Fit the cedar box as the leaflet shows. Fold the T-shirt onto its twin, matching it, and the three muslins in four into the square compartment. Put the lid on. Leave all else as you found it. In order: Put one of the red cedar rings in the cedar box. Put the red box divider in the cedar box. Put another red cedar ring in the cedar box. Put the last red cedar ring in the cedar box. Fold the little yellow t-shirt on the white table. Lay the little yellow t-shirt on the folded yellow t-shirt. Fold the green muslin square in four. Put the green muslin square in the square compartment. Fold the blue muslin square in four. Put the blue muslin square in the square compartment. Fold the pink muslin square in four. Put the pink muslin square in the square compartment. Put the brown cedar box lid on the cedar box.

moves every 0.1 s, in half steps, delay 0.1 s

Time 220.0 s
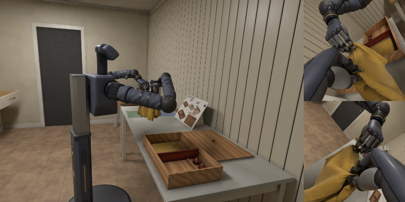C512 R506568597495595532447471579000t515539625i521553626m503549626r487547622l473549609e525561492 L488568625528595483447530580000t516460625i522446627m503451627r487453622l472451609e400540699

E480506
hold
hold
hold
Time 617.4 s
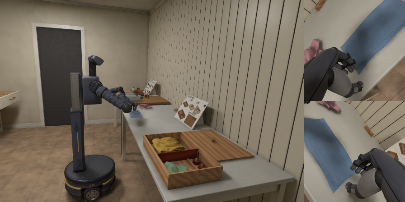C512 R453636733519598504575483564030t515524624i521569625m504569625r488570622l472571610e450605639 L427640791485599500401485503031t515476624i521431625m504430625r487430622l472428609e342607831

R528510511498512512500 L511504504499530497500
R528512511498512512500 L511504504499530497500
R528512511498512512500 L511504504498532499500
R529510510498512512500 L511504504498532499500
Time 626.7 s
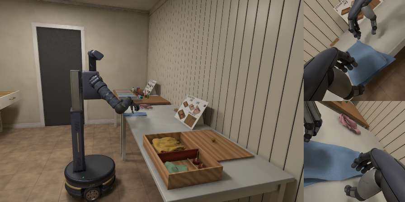C512 R455641737515595527540469586044t515517624i521577626m504577625r488577622l472579610e433607623 L420644761541591495409541507045t515483624i521423626m504423625r487422622l472420609e319605820

R440510491519520488500 L488514521500510477500
R439510493519520488500 L488516516499508478500
R439510493519522488500e399554488 L490516510499506478500e452502475
R440510491520522486500 L492516507498506480500
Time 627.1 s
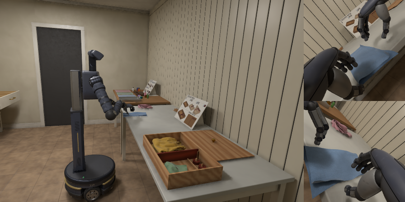C512 R441642735528589537550454573045t515517624i521577626m504577625r488577622l472579610e412620619 L418647764555583491418556512045t515483624i521423626m504423625r487422622l472420609e308603818

R442512492520520486500 L494516503497504485500
R444514493520518486500 L495514501498504487500
R454520497517516487500 L498508499497504485500
R464524498514512487500 L497510501498502487500
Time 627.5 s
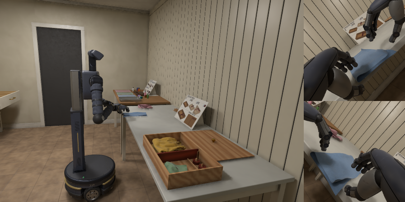C512 R430645734542579544554439558045t515517624i521577626m504577625r488577622l472579610e385627619 L418650765564576487426565514045t515483624i521423626m504423625r487422622l472420609e298609804

R475528499513506489500 L497514501499502490500e451556343
R483530502511504488500 L496514502501502491500e469554309
R489530503509504489500e459502511 L491518504500502491500e490536340
R488528505508502491500 L492518502499502490500
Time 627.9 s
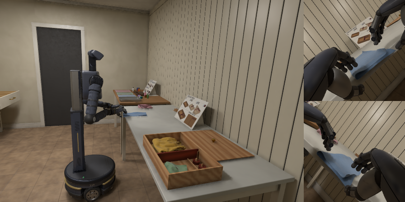C512 R426650735549572549551431550045t515517624i521577626m504577625r488577622l472579610e373628620 L417653765568572486430569514045t515483624i521423626m504423625r487422622l472420609e291618776

R490522506507502492500 L496510502497500489500
R493516505506502494500 L499504502498500492500
hold
hold
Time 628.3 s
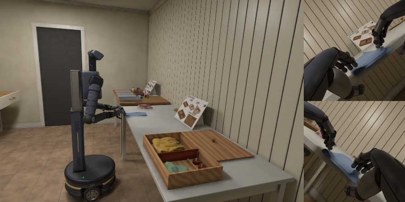C512 R424655736554567551548426546045t515517624i521577626m504577625r488577622l472579610e370628622 L416655765573567484435574514045t515483624i521423626m504423625r487422622l472420609e292621760

L500500500
R500500500
hold
R501500503501500498500 L503500499499500497500
R500498507505500496500 L507498500498500492500e509506492
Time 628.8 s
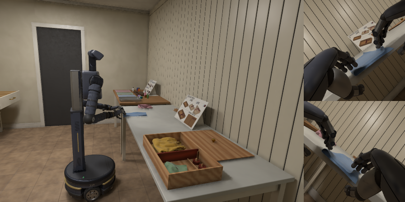C512 R424655736554566551548425546045t515517624i521577626m504577625r488577622l472579610e370628622 L416655765573566484435575514045t515483624i521423626m504423625r487422622l472420609e292621759

R502498513506500494500 L512498500498500492500
R503498518506500494500 L515500497498500492500e514510499
R508498518505500496500 L517500498
R514500515 L519500499
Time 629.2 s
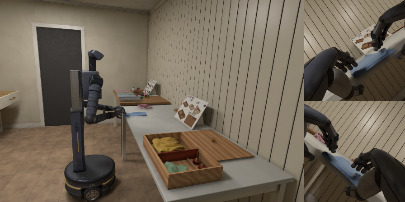C512 R425654739557562554545421543045t515517624i521577626m504577625r488577622l472579610e372630625 L419654765577562483439579513045t515483624i521423626m504423625r487422622l472420609e295623759

R516502512 L519500499e510506522
R519502511 L518502497e508504526
R518500513 L518500497
R516500512 L517500498
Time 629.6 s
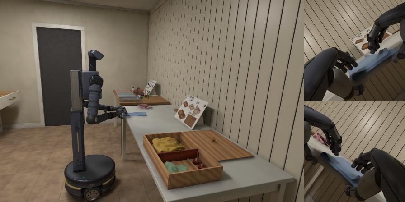C512 R429654742557562554544421543045t515517624i521577626m504577625r488577622l472579610e375631628 L423654765577562483439578513045t515483624i521423626m504423625r487422622l472420609e298624763

R513502510 L513500498
R510502506 L510500499
R505500503 L505500499
hold
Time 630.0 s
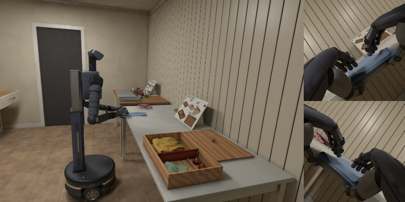C512 R432655744557562554545421543045t515517624i521577626m504577625r488577622l472579610e376631629 L426655764577562483439578513045t515483624i521423626m504423625r487422622l472420609e300625764

hold
R499500497t500503500i500497500m500497500r500497500l500499500 L498506499t500497500i500503500m500502500r500503500l500502500
R499502495t500506500i500495500m500495500r500494500l500497500 L498512499t500495500i500506500m500504500r500505500l500504500
R499502495499500502500i500495500m500495500 L497512501501500503500t500495500m500504500r500505500l500504500
R498500496t500504500i500495500m500495500r500494500l500497500 L497508501t500496500i500506500m500504500r500506500l500504500
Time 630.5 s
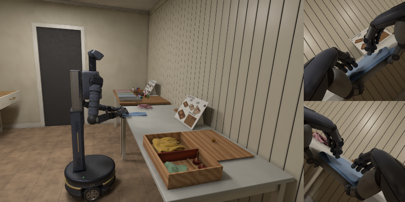C512 R431655743557562554545421543039t515520624i521574626m504574625r488574622l472578610e376631629 L425656764577562483439579513040t515481624i521426626m504425625r487425622l472422609e300625763

R499500497498500503500t500503500i500494500m500495500r500494500l500497500 L497502501501500505500t500496500i500506500m500504500r500506500l500505500
R500500496495500504500t500503500i500494500m500495500r500494500l500497500 L497498501501500505500t500496500i500506500m500504500r500506500l500505500
R500498496495500504500t500503500i500494500m500495500r500494500l500496500e479500500 L498494499501500505500t500496500i499506500m499504501r500506500l500505500
R498498496494500506500t500504500i500494500m500495500r500494500l500496500e478500501 L498494499502500508500t500496500i499507499m499504500r500506500l500505500
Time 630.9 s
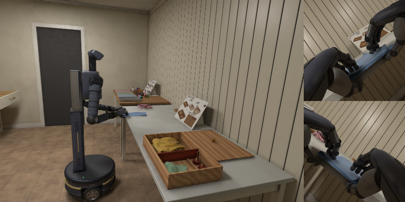C512 R431655742555565553547424545027t515525624i521566626m504567625r488566622l472574610e373631628 L425657764574565484436576514028t515475624i522433626m504431625r487433622l472429609e299624768

R498498496493500508500t500504500i500494500m500495500r500494500l500496500e483498502 L498494499503502511500t500496500i500508499m500505500r500506500l500505500
R501496498493500508500t500504500i500494500m500495500r500494500l500495500 L498494499501500510500t500495500i500507500m500506500r500506500l501506500
R502494497492500507500t500504500i500494500m500495500r500494499l500495500 L501494498501500510500t500495500i500506500m500505500r500506500l501506500
R500494496491500508500t500504500i500494500m500495500r500494499l500494500 L502490497502502513500t499495500i500508499m500505500r500506500l500506500
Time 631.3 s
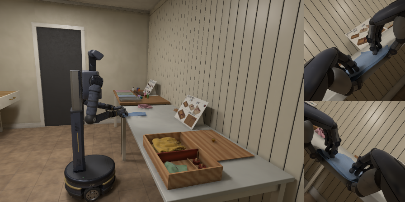C512 R431655741551570549551429549016t515529624i521559626m504561625r488558622l472568610e370631629 L424655764569571485431571514017t516470625i521438626m504437625r487441622l472436609e298621783

R500494496490500510500t500504500i500494500m500495500r500494500l500494500 L504486493502502513500t499495500i500509499m500505500r500506500l500506500
R499496497490500510500t500504500i500494500m500495500l500494500e515502497 L497492501504500514500t500495500i500507499m500505500r500506500l500506500e557438646
R498498499492500509500t500504500i500493499m500495500r500495500l501493500 L493500508505498512500t500495500i500506500m500505500r500506499l500506500e546450600
R498498499494500506500t500505500i500493498m500494500r500495500l501493499 L494502506502498508500t500494500i500507499m500505500r500506499l500506500e527472550
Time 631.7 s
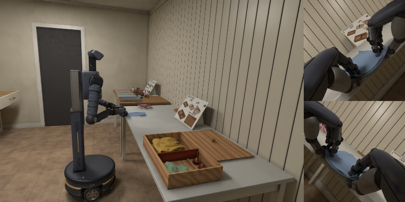C512 R431654740546577544556437553005t515534624i521554627m504555626r488552622l472561610e374631628 L424654764562577486424563517006t515465625i521445626m504443625r487448622l472443610e308609811

Rt500506500m500494499l500493499 Lt500493500i499503499m500505500l500506500e512488519
Rt500507500i500497499m500492499l500494500 Lt500492499m500506499l500505500
Rt500509499m500497498l500495500 Lt500490499m500507499
Rt500511497i499493498m500495498l500496500 Lt501488496i500509497m501504498
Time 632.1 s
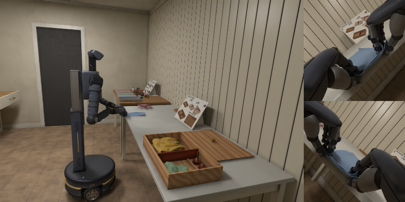C512 R430653740545579543557438555002t515535626i522552626m504553627r488547622l472552609e375631628 L423653764560579487423562516002t514463626i521446626m503446627r487453621l472450610e310608814

Rt502525490i498485494m501490495 Lt503474490i499517494m501508496
Rt504537481i497477489m502486493 Lt505461480i498524489m501512493
Rt505541478i496476488m502485492 Lt505457477i496526488m501513493
Rm500485492
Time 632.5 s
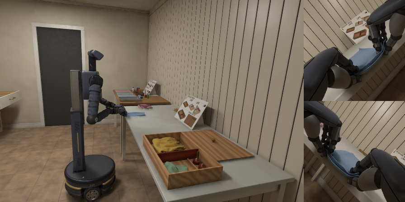C512 R430653740545579543557438555000t516538625i522551626m505552627r488547622l472549609e375631628 L424653764560579487423562516000t516461626i522446627m503448626r487453621l472451610e310608814

hold
hold
hold
hold
R504494498 L502494501
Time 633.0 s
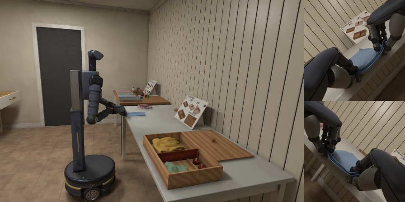C512 R430653740545578543557438554000t516538625i522552626m504551627r488547622l472549609e374631628 L424653764561578487423562516000t516461626i522446627m505448626r487453621l472451610e310608814

R505480499 L503482502
R507474500 L506472501
R504472500 L505472503
R503482499 L502482501
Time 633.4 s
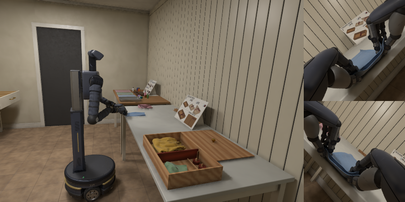C512 R431649740544579542557439555000t516539625i522552626m504550626r488547622l472549609e377631628 L424649764560579487423562516000t516461626i522447627m505448626r487453621l472451610e312605818

hold
hold
hold
R507490500499500502500 L508490502501502503500
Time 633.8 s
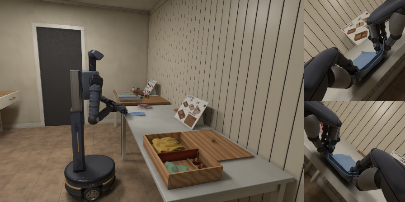C512 R431647740544579543557438555000t516539625i522552626m504550626r488547622l472549609e377631628 L424647764560579487423561516000t516461626i522447627m505448626r487453621l472451610e313604819

R515478502498498503500 L517476503501502505500
R527464506494498506500 L525464505502502508500
R533456507492498507500 L531456506501502510500
R531452506492498507500 L533452507503502511500
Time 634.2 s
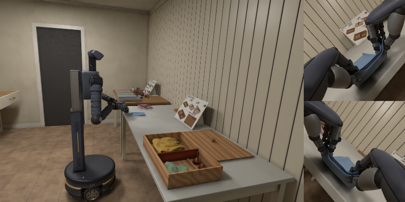C512 R435641741541581541558442557000t516539625i522552626m504550626r488547622l472549609e384631629 L428641765556582487420558518000t516461626i522447627m505448626r487453621l472451610e319600824

R529452505493498508500 L531452506503502511500
R531452506493498508500 L530452508503502511500
R533450507491498508500e569492528 L531450506503502511500
R532450504491496508500e571486529 L532448504503502511500
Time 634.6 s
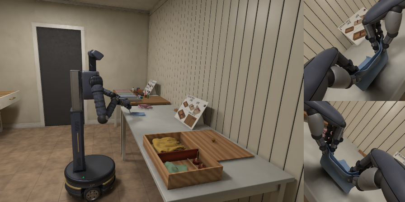C512 R442631743536586536560449561000t516539625i522552626m504550626r488547622l472549609e397631634 L435631766549586488416550520000t516461626i522447627m505448626r487453621l472451610e331593831

R533448503492496507500e567484527 L530448503503500511500
R532446500492494507500 L530446501503498511500
R531444499491494508500 L529442498503498511500
R532444497491494508500 L527442497503496511500
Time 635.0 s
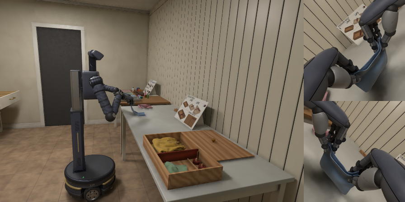C512 R448620743529590532560457567000t516540625i522552626m504550626r488547622l472549609e412627641 L441620767542590490412543521000t516461626i522447627m505448626r487453621l472451610e342587835

R533446498491492508500 L527442497504496514500
R533446498491492508500 L527442497504496514500
R532444496492494507500 L528442495503496511500
R531444495492494507500 L525444493503496511500e560472495
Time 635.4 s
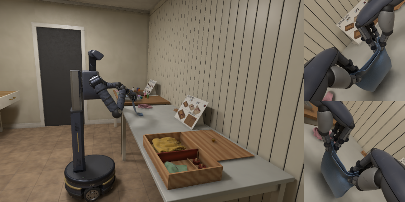C512 R455608743522594527559465573000t516540625i523552626m504550626r488547622l472549609e425621647 L447607766533594493408534519000t516461626i522447627m505448626r487453621l472451610e354583835

R528446491492492507500 L522444490503494511500e562470492
R523448483492492507500 L517446482501494510500
R521452475493492505500 L512450475502494508500
R515456469494492503500 L506456469503492506500
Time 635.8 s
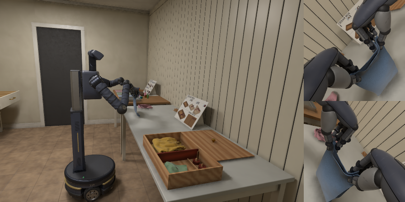C512 R460595740515596522554474580000t516540625i523552626m504550626r488547622l472549609e438610652 L451595762525597495405525516000t516461626i522447627m505448626r487453621l472451610e371576832

R511458465495492504500 L502458464501492505500
R509460464495492504500 L500460463500492507500
R509460464494492503500 L502460464500492507500
R509460464494492503500 L502460464501494505500
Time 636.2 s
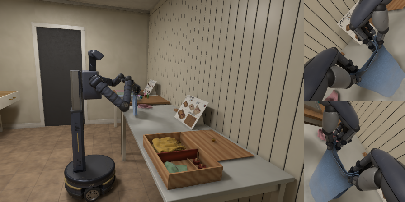C512 R461587733512597519550478584000t516540625i523552626m504550626r488547622l472549609e442606651 L451587755521598497403521511000t516461626i522447627m505448626r487453621l472451610e381573828

R509462464494494503500 L501462466501494505500
R508470470495496504500e521472484 L500470472501494505500
R506480481496496502500e515476481 L499480481
R506490490e508486486 L501488491
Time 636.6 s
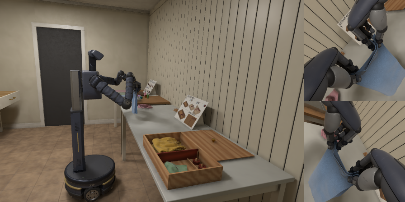C512 R462579726508598516545482587000t516540625i523552626m504550626r488547622l472549609e448598648 L451580747517599499402517507000t516461626i522446627m505448626r487453621l472451610e393567821

L500496500500498500500
hold
hold
hold
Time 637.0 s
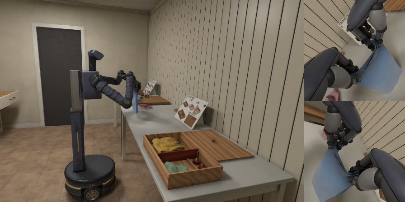C512 R462579726508598515545483588000t516540625i523552626m504550626r488547622l472549609e448597647 L451579747517599499402517507000t516461626i522446627m505448626r487453621l472451610e394567820

hold
hold
hold
hold
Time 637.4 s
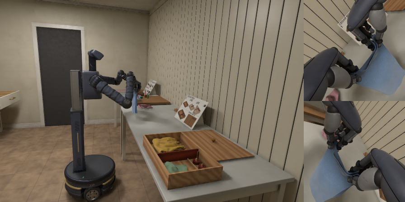C512 R462579726508598515545483588000t516540625i523552626m504550626r488547622l472549609e448597647 L451579747517599499402517507000t516461626i522446627m505448626r487453621l472451610e394567820

hold
hold
hold
hold
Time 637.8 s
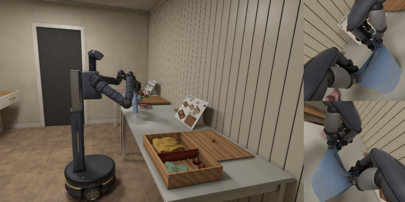C512 R462579726508598515545483588000t516540625i523552626m504550626r488547622l472549609e448597647 L451579747517599499402517507000t516461626i522446627m505448626r487453621l472451610e394567820

hold
hold
hold
hold
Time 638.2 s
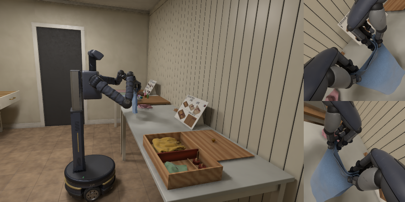C512 R462579726508598515545483588000t516540625i523552626m504550626r488547622l472549609e448597647 L451579747517599499402517507000t516461626i522446627m505448626r487453621l472451610e394567820

hold
hold
hold
hold
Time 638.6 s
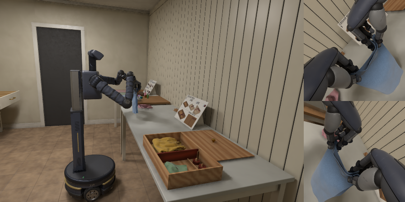C512 R462579726508598515545483588000t516540625i523552626m504550626r488547622l472549609e448597647 L451579747517599499402517507000t516461626i522446627m505448626r487453621l472451610e394567820

hold
hold
hold
hold
hold
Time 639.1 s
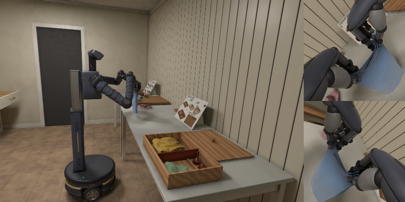C512 R462579726508598515545483588000t516540625i523552626m504550626r488547622l472549609e448597647 L451579747517599499402517507000t516461626i522446627m505448626r487453621l472451610e394567820

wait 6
B500500501
B499500506
B498500513
B497500520
B495500526
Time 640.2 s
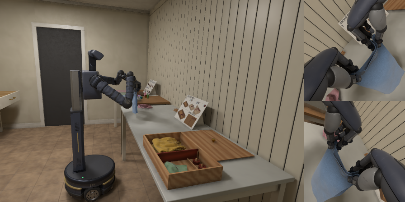C512 R461579729508598516543483589000t516540625i523552626m504550626r488547622l472549609e449597650 L449579750517599500402517504000t516461626i522446627m505448626r487453621l472451610e389567822

B494500533
L498498503 B493500539
B493500545
B492500550
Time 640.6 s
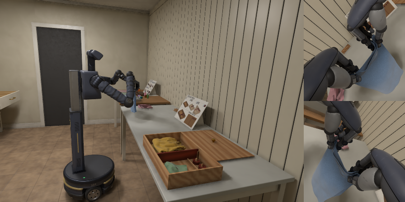C512 R455579740506598516533483593000t516540625i523552626m504550626r488547622l472549609e451597662 L441579760517599501402517494000t516461626i522446627m505449626r487453621l472451610e372567825

B490499556
R503500500 B489499561
R500500500 B489499565
L497500503 B488499568
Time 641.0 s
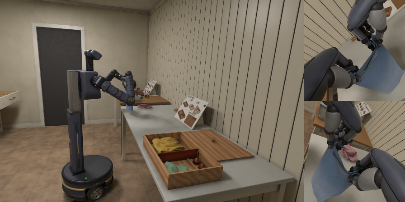C512 R442579758503598517516483597000t516540625i523552626m504550626r488547622l472549609e453597681 L425579775516599504404517476000t516461626i522446627m505449626r487453621l472451610e344567826

L500500503500498500500 B487499572
B487499575
L498498501 B487499578
B487499580
